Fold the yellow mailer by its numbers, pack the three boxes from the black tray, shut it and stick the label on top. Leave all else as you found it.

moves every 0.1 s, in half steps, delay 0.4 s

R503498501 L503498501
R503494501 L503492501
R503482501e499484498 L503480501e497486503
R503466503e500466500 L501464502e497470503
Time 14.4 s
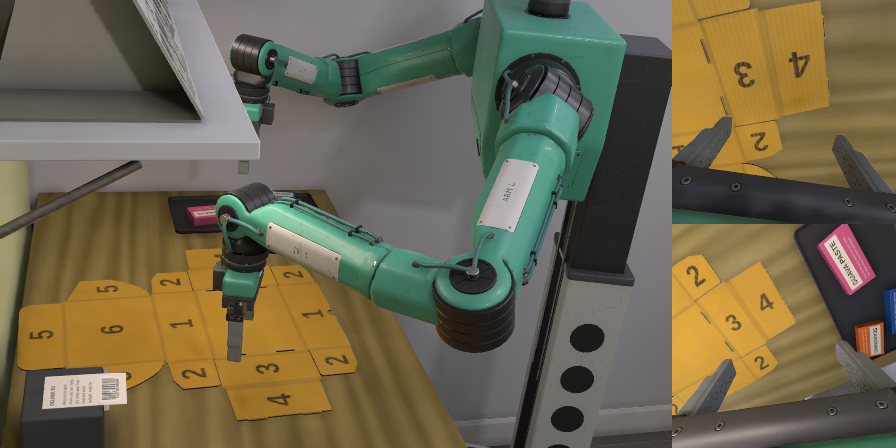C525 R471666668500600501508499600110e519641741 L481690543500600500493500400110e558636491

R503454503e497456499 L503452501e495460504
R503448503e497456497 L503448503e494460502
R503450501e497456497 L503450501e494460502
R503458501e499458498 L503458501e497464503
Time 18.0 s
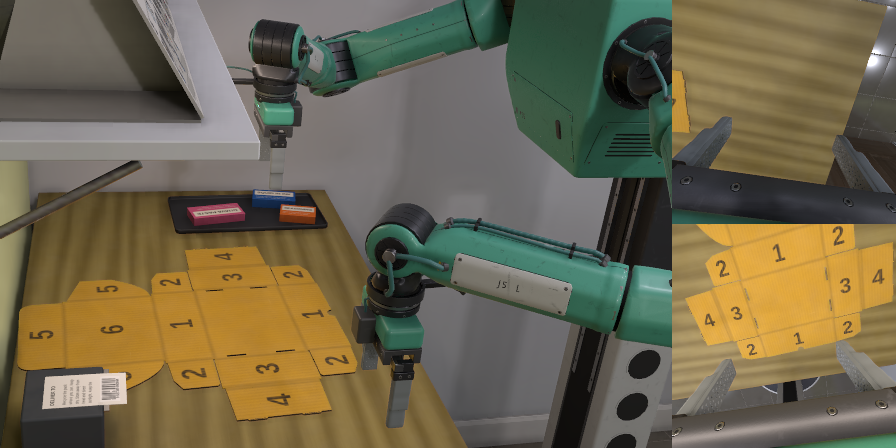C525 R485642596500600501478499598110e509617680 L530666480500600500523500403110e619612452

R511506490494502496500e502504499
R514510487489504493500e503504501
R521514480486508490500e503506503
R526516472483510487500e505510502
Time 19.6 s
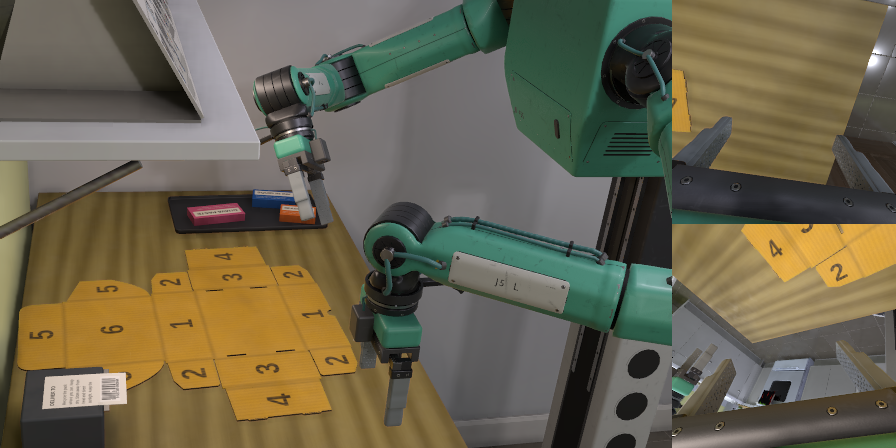C525 R510649566538572442538544581110e515627685 L530666480500600500523500403110e619612452

R490450463475552420500e524528515
R472444474475556414500e527528516
R455438486475556409500e529528517
R439434500473554408500e530528515
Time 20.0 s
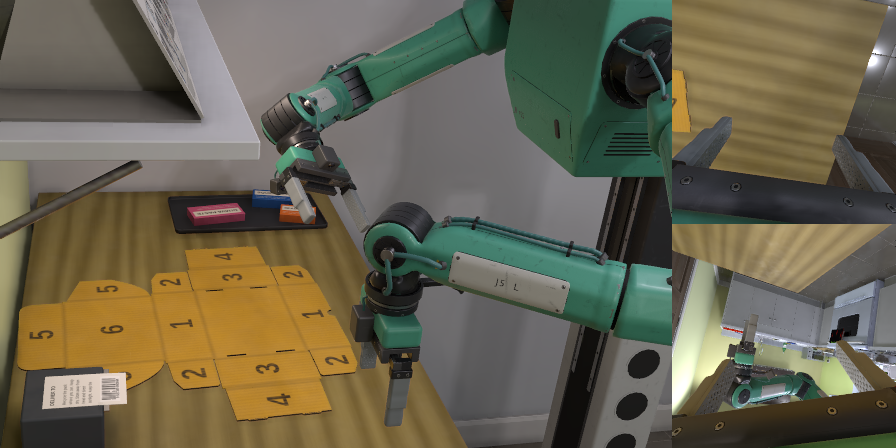C525 R514642554540536416583525550110e520632689 L530666480500600500523500403110e619612452

R423434516469554403500e531530517
R412440534468552401500e531528517
R407448551464550400500
R408460565460548402500
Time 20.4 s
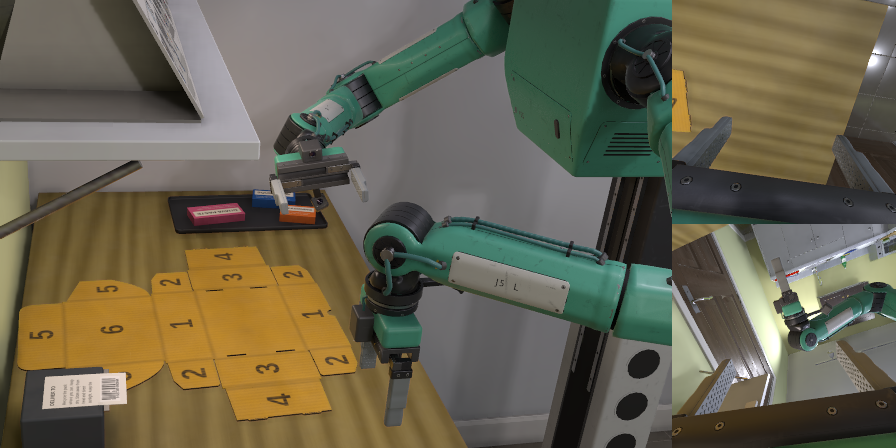C525 R505629550511499401594467511110e526637693 L530666480500600500523500403110e619612452

R415480578460546402500
R424500585461544404500e531522517
R432520591459544406500e533522516
R448536594459544411500e532520514
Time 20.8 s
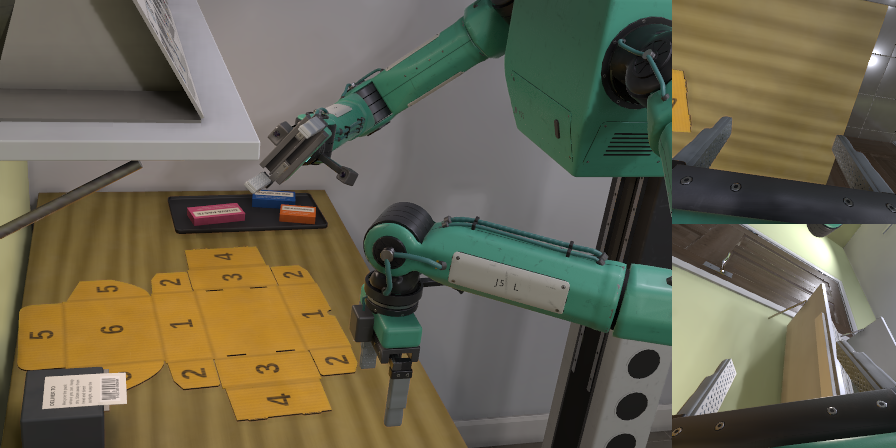C525 R484619560465482408545411500110e532642698 L530666480500600500523500403110e619612452

R465548595462544414500e530518515
R482556591464542419500e529516516
R496562588467542423500e526512514
R510566583471542428500e525510512
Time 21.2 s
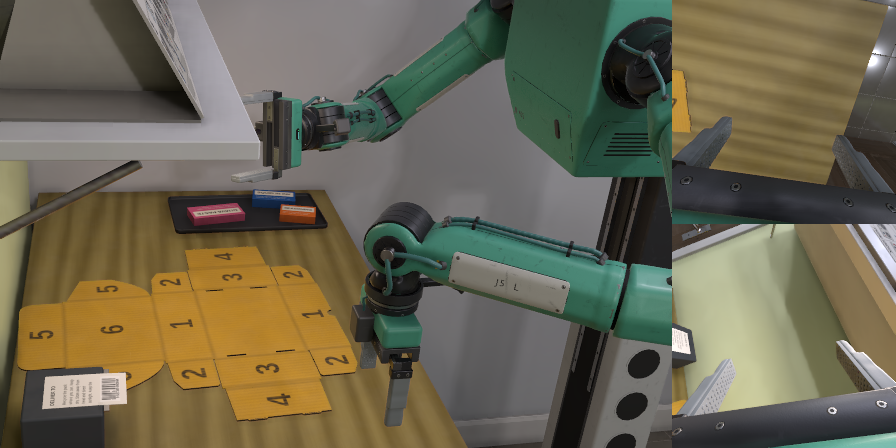C525 R470623579428497430479406526110e539646703 L530666480500600500523500403110e619612452

R521568580475542433500e525510512
R532566574479540438500e523510511
R539562569482538441500e520510510
R544558565486536446500e518508509
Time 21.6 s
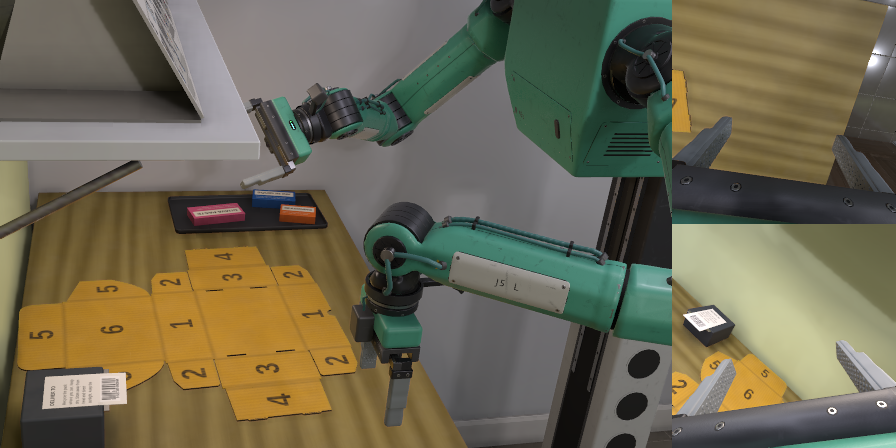C525 R468637598417530452445441559110e546649707 L530666480500600500523500403110e619612453

R545550558490534453500e517506507
R546544554493530456500e516506505
R544536548495528461500e514504504
R541530541497524467500e510504505
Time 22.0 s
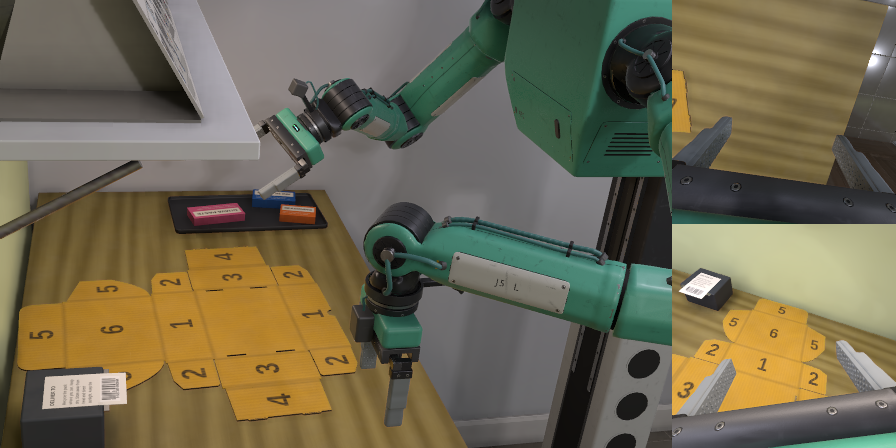C525 R476651613426560469447477582110e551651710 L530666480500600500523500403110e619612452

R537524534499520473500e508504504
R533518529499516479500e507504502
R527512523500512483500e504502501
R518508517500508487500
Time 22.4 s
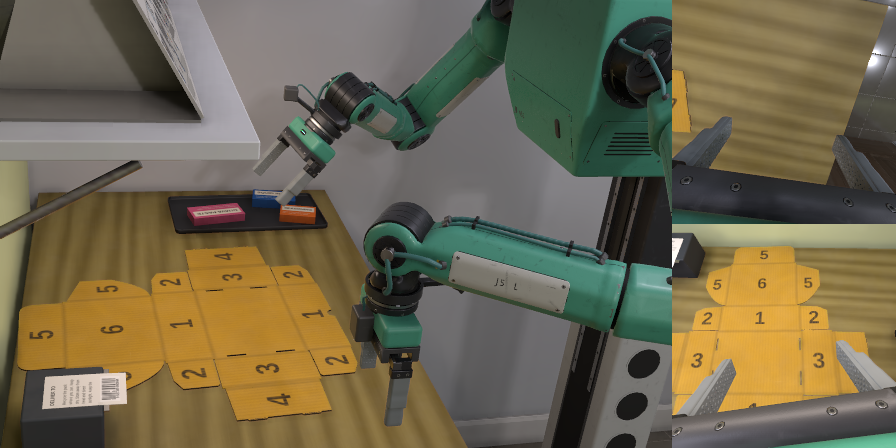C525 R486660623442579480462495592110e555652712 L530666480500600500523500403110e619612453

R511504509500506494500
hold
hold
hold
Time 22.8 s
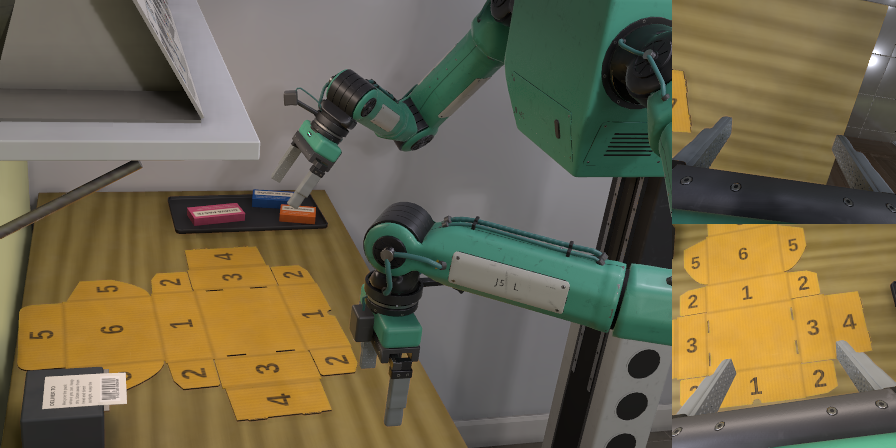C525 R492664628451586485470500596110e557653712 L530666481500600500523500403110e619612453

hold
R501498504
R504498505
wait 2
R501498502
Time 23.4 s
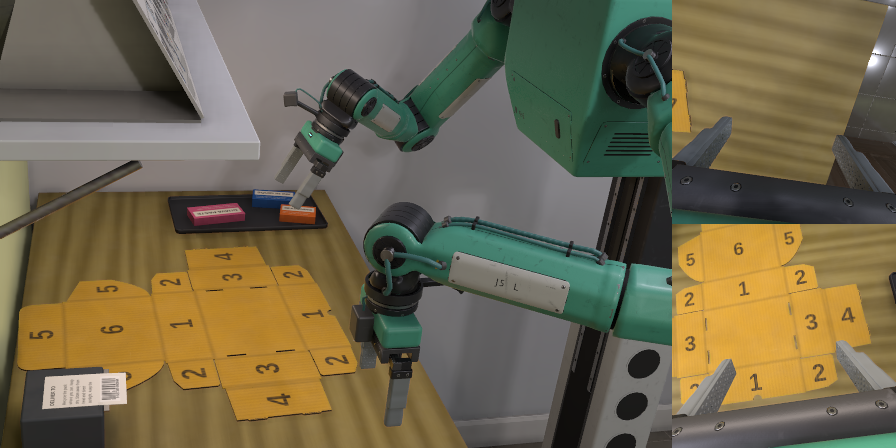C525 R492664628452587486472500596110e557653712 L530666480500600500523500403110e619612453

hold
R501500502 L500500506500498500460
R495512498502500495500 L495510542500482500500
R487526492502498489500 L489524584501464502500
R480534490502498487500 L483530605501458502500
R478534493504500488500 L484530607501456502500
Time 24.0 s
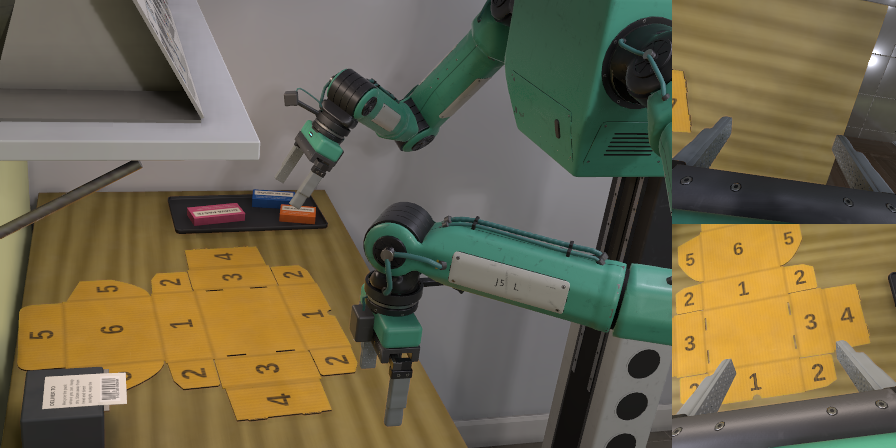C525 R492664628452586486472500596110e557653712 L530666481500600500523500403110e618612453

R482534491504500488500 L486532606501454502500
R484532491504500486500 L487532604501454502500
R482532491504500486500 L486530602501454502500
R482534489504500488500 L488530599501456504500
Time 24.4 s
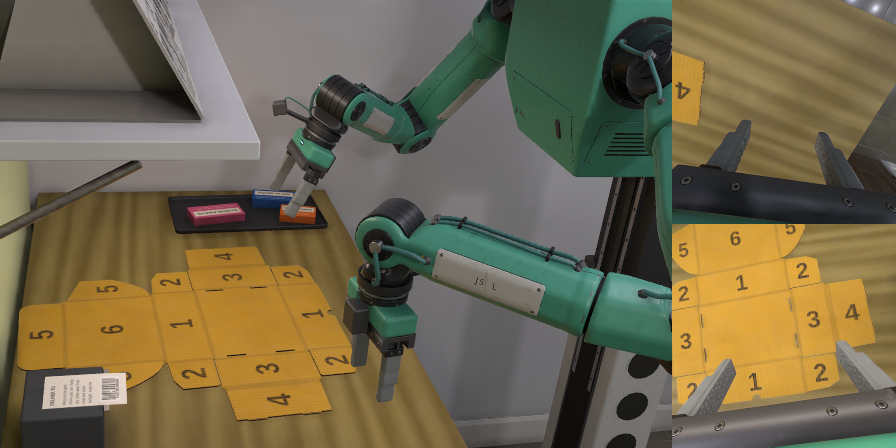C525 R488670627459590488471500596110e554654708 L527672498499600501547501412070e610625460

R480534490504500488500 L488530599501456504500
R482532489502500489500 L490530599501454502500
R482532489502500489500 L492532600501454502500
R482532489504500488500 L491530598501456502500e471548576
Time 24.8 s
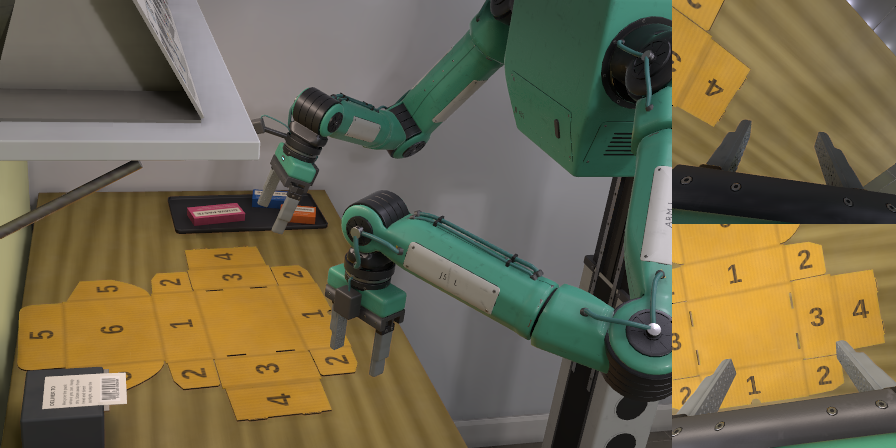C525 R484678624469595491471500596110e550654702 L523679521497600500575502434070e601639473

R482534489504500486500 L493532597501456502500
R482532489504498486500 L492530594501456504500
R482532491504500488500 L495530595501456504500
R482532489504500488500 L498530594501456502500
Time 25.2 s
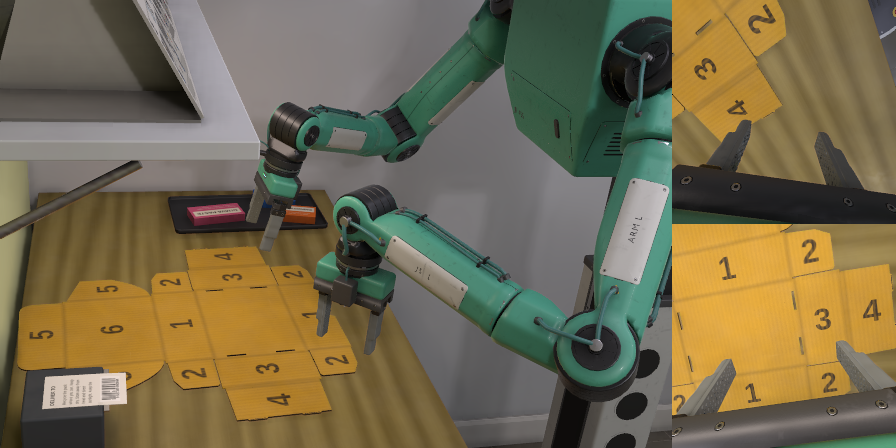C525 R479686622478597493471500596110e546654696 L521687543496600500593504463070e595652490

R482534489504500488500 L500530597501454502500e489532591
R482532489502500489500 L499530596501454504500e490526588
R481532488502500489500 L499532596501454504500
R483530489504500488500 L500530591501458502500
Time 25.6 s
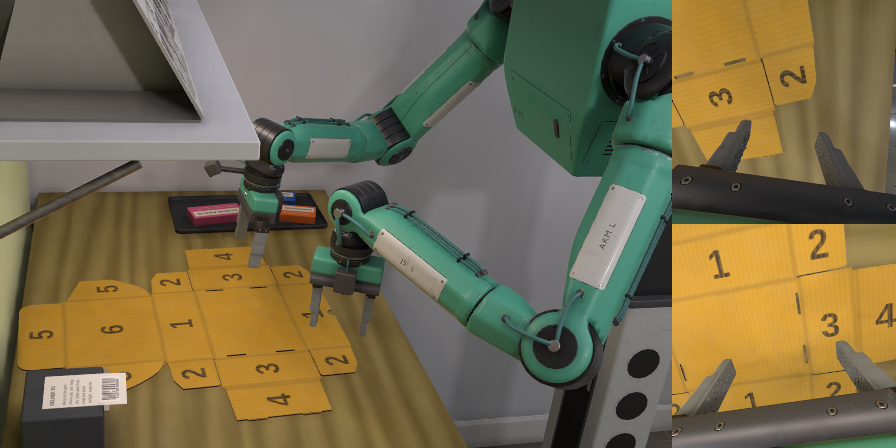C525 R475694619488599496471500596110e542654689 L519694564495600499600505497070e592661510

R491518492 L501518559501474502500
L503504520
R502498499
hold
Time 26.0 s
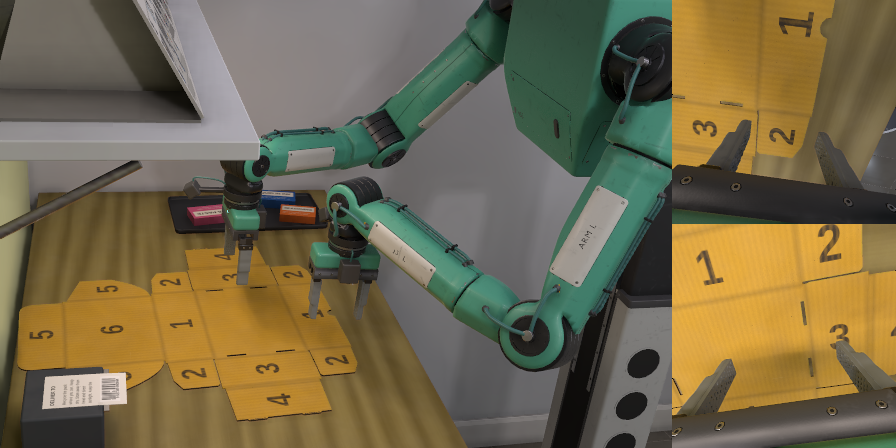C525 R470701617498600499471500596110e537652681 L518701585494600497595507531070e591667530

hold
hold
R502498499
R501498497 L503498497
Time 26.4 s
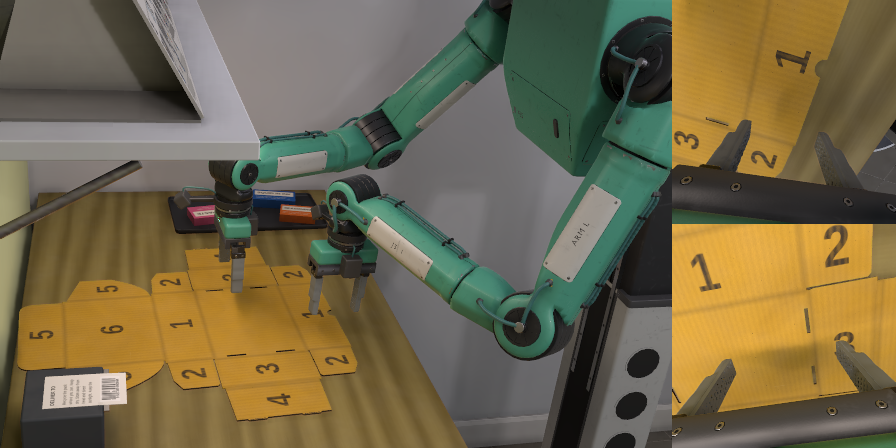C525 R469703617500600500471500596110e537652680 L518703590493600497592507538070e591667533

hold
hold
hold
R503538501 L503536501
